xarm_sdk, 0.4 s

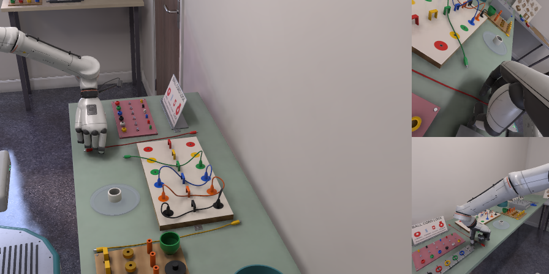R 525 13 4, 0 9 -100, -4 -100 -9, 7, tips 24 46 155, 25 87 157, 9 62 101, -14 57 93, -30 56 84. Base. Camera 448 -1514 1002, 26 81 -53, 96 -28 4
arm.set_servo_cartesian([525.2, 12.7, 3.8, -175.1, 0.2, -2.5])
arm.set_gripper_position(46)
arm.move_thumb(24.5, 46.1, 154.7)
arm.move_index(24.9, 87.5, 156.5)
arm.move_middle(8.8, 61.8, 101.3)
arm.move_ring(-13.9, 57.1, 93.5)
arm.move_little(-30.2, 55.8, 84.1)
base.move(0.0, 0.0, 0.0)

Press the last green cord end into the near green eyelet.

arm.set_servo_cartesian([527.5, 7.5, 27.0, -175.1, -0.2, 1.0])
arm.set_gripper_position(36)
arm.move_thumb(24.6, 46.4, 154.7)
arm.move_index(25.0, 86.4, 156.5)
arm.move_middle(8.8, 61.7, 105.2)
arm.move_ring(-14.0, 57.1, 93.4)
arm.move_little(-29.7, 55.8, 84.2)
base.move(0.1, 0.0, 0.0)
